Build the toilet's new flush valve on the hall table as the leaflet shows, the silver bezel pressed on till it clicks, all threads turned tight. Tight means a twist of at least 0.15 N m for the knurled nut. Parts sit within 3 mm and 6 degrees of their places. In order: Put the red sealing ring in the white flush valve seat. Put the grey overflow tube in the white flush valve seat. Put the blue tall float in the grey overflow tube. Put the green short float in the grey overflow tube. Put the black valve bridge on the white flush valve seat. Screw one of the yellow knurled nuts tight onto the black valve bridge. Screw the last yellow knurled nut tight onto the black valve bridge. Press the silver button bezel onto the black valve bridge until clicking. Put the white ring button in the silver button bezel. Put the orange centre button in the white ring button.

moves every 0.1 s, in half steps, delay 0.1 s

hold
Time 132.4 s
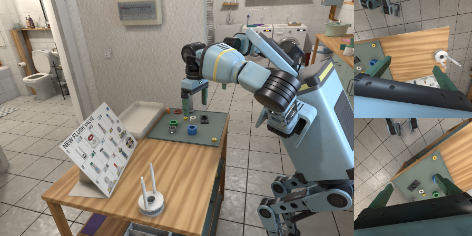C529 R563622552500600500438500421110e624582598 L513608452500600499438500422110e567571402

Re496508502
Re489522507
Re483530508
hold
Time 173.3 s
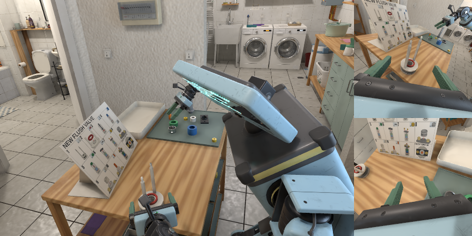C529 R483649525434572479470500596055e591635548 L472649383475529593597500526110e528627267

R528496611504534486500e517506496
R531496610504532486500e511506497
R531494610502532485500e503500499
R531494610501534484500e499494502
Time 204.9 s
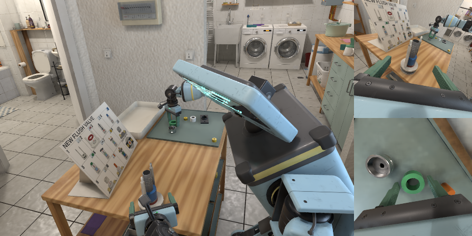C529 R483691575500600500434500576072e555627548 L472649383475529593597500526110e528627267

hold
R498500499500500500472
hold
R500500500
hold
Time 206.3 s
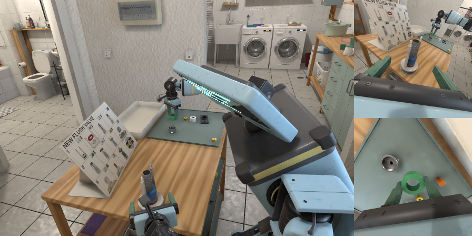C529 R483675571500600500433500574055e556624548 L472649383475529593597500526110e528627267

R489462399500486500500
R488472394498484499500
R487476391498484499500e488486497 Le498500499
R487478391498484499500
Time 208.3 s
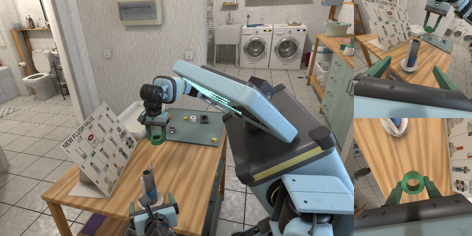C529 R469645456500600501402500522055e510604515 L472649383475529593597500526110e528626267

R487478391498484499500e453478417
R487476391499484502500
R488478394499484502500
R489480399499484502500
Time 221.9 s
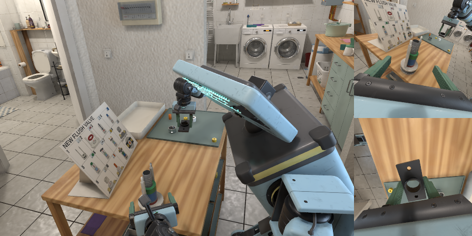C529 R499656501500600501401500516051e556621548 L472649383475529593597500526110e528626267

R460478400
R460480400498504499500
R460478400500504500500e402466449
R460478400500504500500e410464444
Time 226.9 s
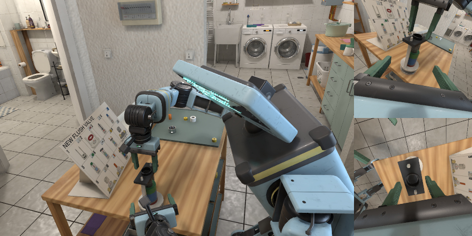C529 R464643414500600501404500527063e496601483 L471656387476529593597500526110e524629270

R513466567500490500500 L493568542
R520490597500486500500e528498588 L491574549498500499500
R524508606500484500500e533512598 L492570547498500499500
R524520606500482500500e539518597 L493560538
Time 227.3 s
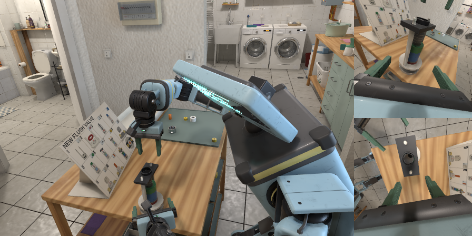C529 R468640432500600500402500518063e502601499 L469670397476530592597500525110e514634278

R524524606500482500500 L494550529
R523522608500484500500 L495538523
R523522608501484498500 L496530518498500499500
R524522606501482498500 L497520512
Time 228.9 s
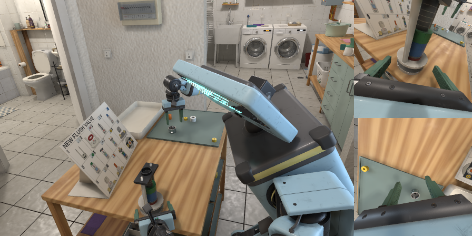C529 R488659526500600500406500466063e560624548 L468680403476531592597500525110e509640284

R522520605503484499500
R524522606503484499500
R523522608502482501500
R523522608500482500500
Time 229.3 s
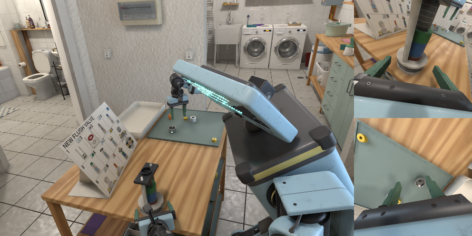C529 R494664549500600500411500454063e569625550 L468680403476531592597500525110e509640284

R524522606500482500500
R522522605502484501500
R521522607502484501500
R521522602502482501500
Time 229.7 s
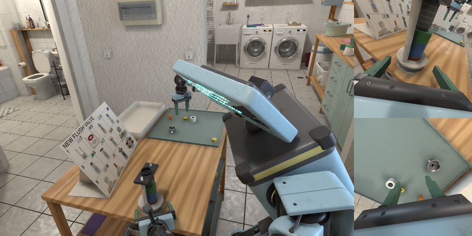C529 R499669572500600499418500443063e571626550 L468680403476531592597500525110e509640284

R520522597503484499500
R516526580503488499500
R509534555502490501500
R504538531
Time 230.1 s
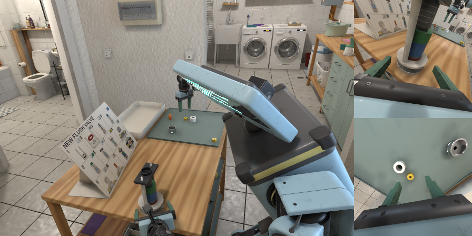C529 R503675590500600499424500435063e568626550 L468680403476531592597500525110e509640284

R500534512
R499524502
R498512499
hold
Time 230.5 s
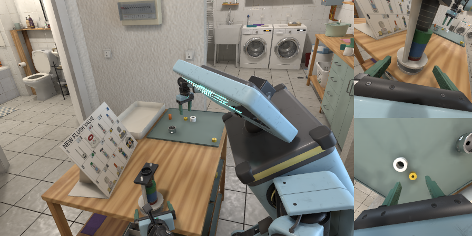C529 R503680591500600500424500435063e568627550 L468680403476531592597500525110e509640284

R500500500
hold
R500506500500500500478 L498502508
R499520502 L493504524
R498532503 L489506538499500502500
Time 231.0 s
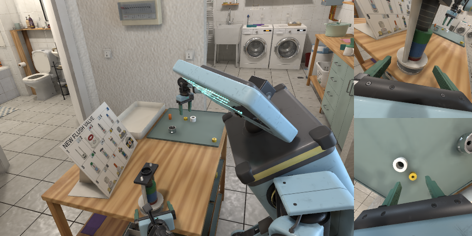C529 R503681591500600500424500435053e568627550 L467681404476531592597500525110e507639286

R498536503 L487508544
R499532502 L486508541
R500526500 L488508535
R501520498 L492504528500498500500
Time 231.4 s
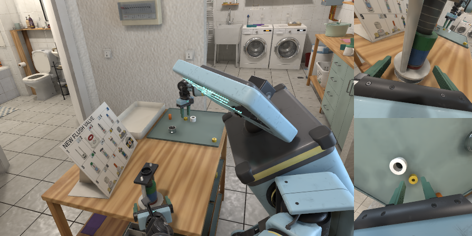C529 R503688592500600500424500435041e567628549 L465682413476531592597500525110e500638294

R498516499 L494504522
R500510500 L496502514
R500504500
hold
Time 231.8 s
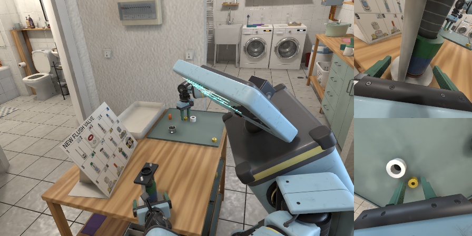C529 R503691592500600500424500435041e567629549 L463683417475531592597500526110e497637298

L500500500
hold
R500500500500500500472 L500500500500500500478
hold
L500500500
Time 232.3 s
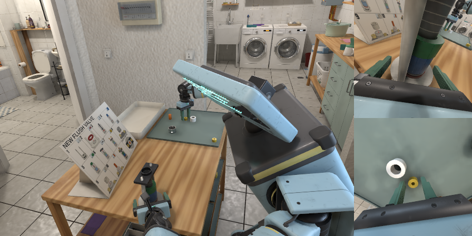C529 R503691592500600500424500435031e567629549 L463683417475531592597500526100e497637298

hold
hold
hold
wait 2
R500482500 L500506500
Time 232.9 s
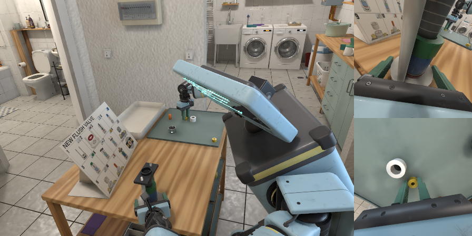C529 R503691592500600500424500435024e567628549 L463683417475531592597500526100e497637298

R500464500 L500510500
R502446501
R499436494500498500500
R493430470500492500500
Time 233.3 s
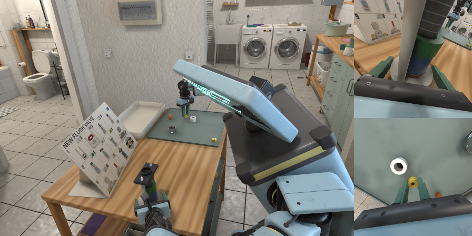C529 R503682592500600500424500435024e568627550 L463683417475531592597500526100e498638298

R486434439501488498500
R481448416501482498500
R476464401498478499500
R476476394498476499500
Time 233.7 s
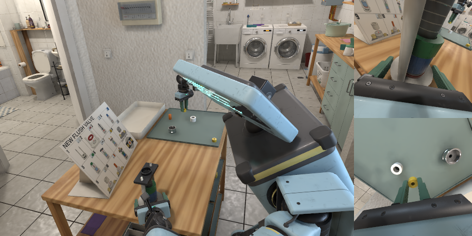C529 R500669577500600501432501427024e571626550 L463683417475530592597500526100e498638298

R476480391498476499500
R476480391498476499500
R474480390498476499500
R474480390498476499500
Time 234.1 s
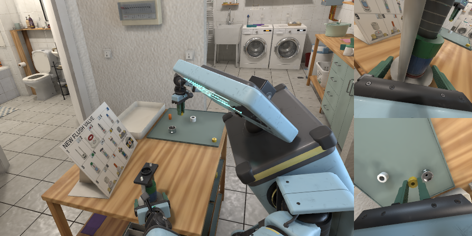C529 R495664554500600501446501416024e569626550 L463683417475530592597500526100e498638298

R475480393498476499500
R475478393498476499500
R475478393498476499500e449490492 Le499502502
R475480393498478499500
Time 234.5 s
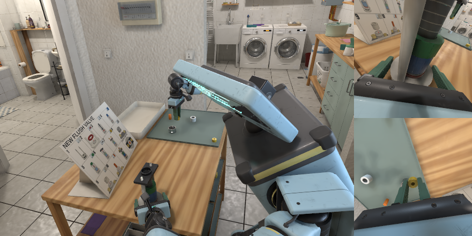C529 R489659531500600501462501407024e560625549 L463683417475530592597500526100e498638298

R475478393497478501500
R476480391498476499500
R476478394498476499500
R475478393498476499500
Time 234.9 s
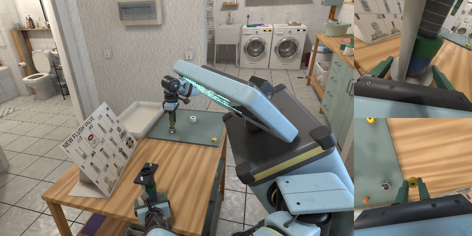C529 R484655507500600501479501402024e545623544 L463683417475530592597500526100e498638298

R476478394500476500500e419482464
R476478394500476500500e420480458
R475478393498476499500e426474452
R475480393498476499500e427460443
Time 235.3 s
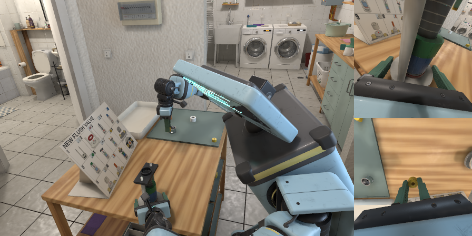C529 R479650484500600501497501400024e527618535 L463683417475530592597500526100e498638298

R476478394499478502500e437452442
R476478394499478502500e436456432
R473478394500476500500e436464425
R473478394500476500500e437474419
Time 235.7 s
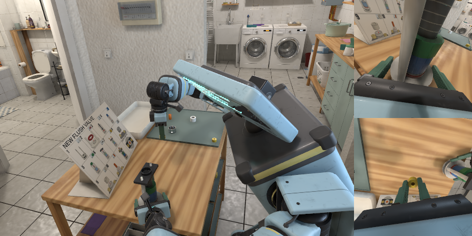C529 R474645460500600501514501401024e512609520 L463683417475530592597500526100e498638298

R476478394497476501500e452458418
R476478394497476501500e457456413
R473476394499476502500
R475480393500476500500
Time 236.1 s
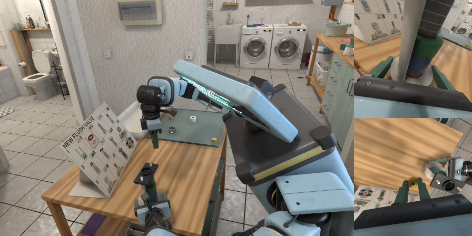C529 R469639437500600500532500405024e502602501 L463683417475530592597500526100e498638298

R475480395500478500500
R476480401499478502500
R480482407499480502500
R482492426499484502500
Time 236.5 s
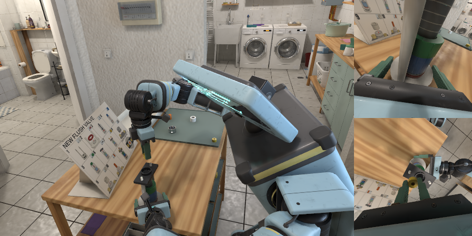C529 R464635414500600500548500412024e496599479 L463683417475530592597500526100e498638298

R485504444499488502500e495494443
R489518468500492500500
R495526490
R497520501
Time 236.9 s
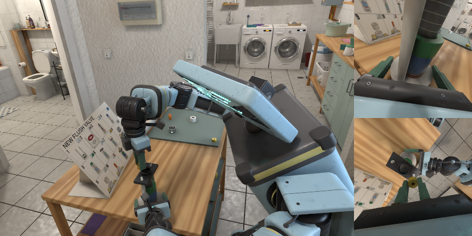C529 R461637404500600501555501416024e495600471 L463683417475530592597500526100e498638298

hold
hold
hold
R498502499
R497506498
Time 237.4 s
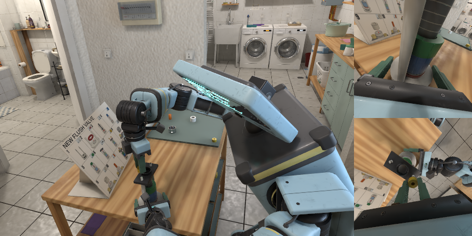C529 R461638404500600501555500416024e495600471 L463683417475530592597500526100e498638298

R495510497
R496510500
R497510501
R500510500
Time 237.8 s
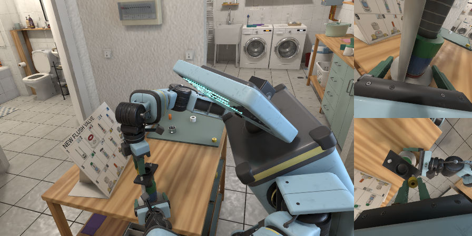C529 R461640404500600501555500416024e495601471 L463683417475530592597500526100e498638298

R500512500
R499512502
R497510501
R498510499
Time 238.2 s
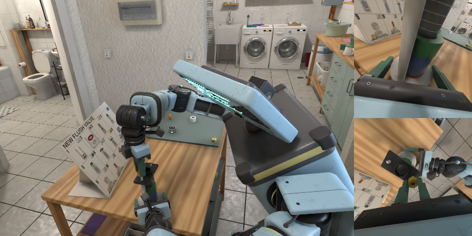C529 R461642404500600501554501416024e494602471 L463683417475530592597500526100e498638298

R500512500
R500512500
R497510501
R498510499
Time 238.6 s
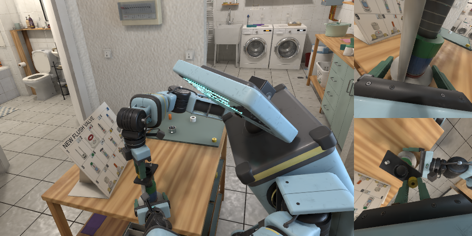C529 R461645404500600501555501416024e494604471 L463683417475530592597500526100e498638298

R500510500
R499512502
R499508502
hold
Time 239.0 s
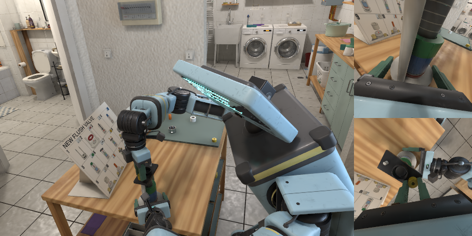C529 R461647404500600500555500416024e494605472 L463683417475530592597500526100e498638298

hold
R499504502500546500500
R499504502501592498500
R499504502501610498500
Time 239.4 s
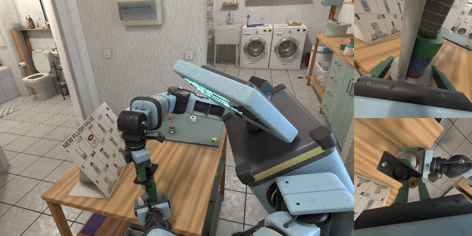C529 R461647404500600500534500406024e494604472 L463683417475530592597500526100e498638298

R499502502501612498500e506480499
R500502500501612498500
R500502500501612498500
R500502500501610498500
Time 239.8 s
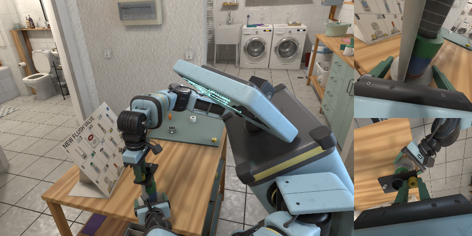C529 R461647404500600500453500412024e495600472 L463683417475530592597500526100e498638298

R500502500501610498500
R500502500501610498500e507482497
R500502500499610497500
R500502500499610497500
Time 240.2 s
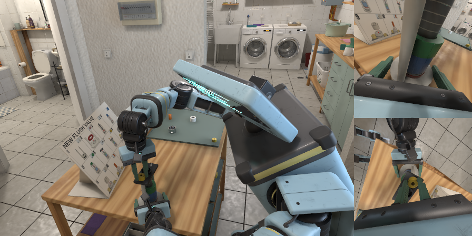C529 R461647404499600501403500475024e496597472 L463683417475530592597500526100e498638298

R500502500499612497500
R500502500501612498500e509478494
R498502499499610497500
R498502499499610497500
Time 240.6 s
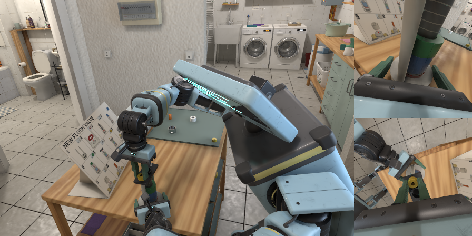C529 R461647404499600501417499555024e498593471 L463683417475530592597500526100e498638298

R498502499501610498500
R498502499499610497500e511476490
R498502499499610497500
R498502499500610500500
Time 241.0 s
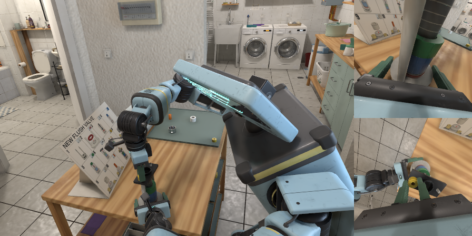C529 R461647404500600501484499599024e500588469 L463683417475530592597500526100e498638298

R500502500500610500500
R500502500500612500500
R500502500501610498500
R500502500501610498500e518472483
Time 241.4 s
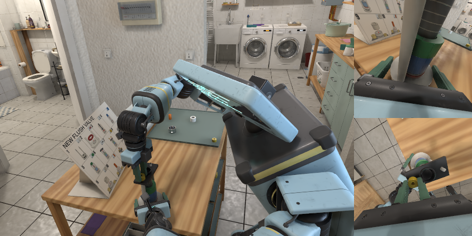C529 R461647404500600501563500578024e503583467 L463683417475530592597500526100e498638298

R501502498500608500500
R500502500501598498500e506492494
R500502500501580498500
R500502500501546498500
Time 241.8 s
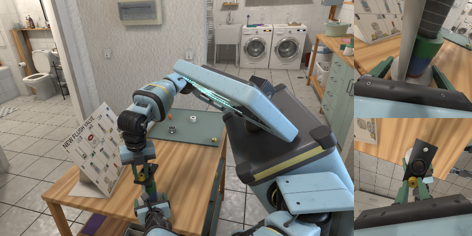C529 R461647404500600501599500513024e505580465 L463683417475530592596500526100e498638298

R500502500501516498500
hold
hold
R500502500500500500512
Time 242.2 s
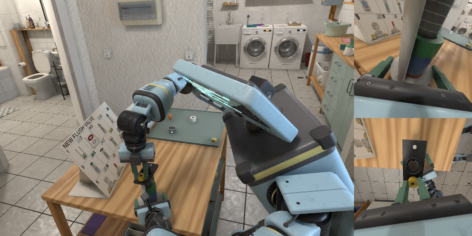C529 R461647404500600501600500500024e505579465 L463683417475530592596500526100e498638298

hold
hold
hold
R498500499498492499500
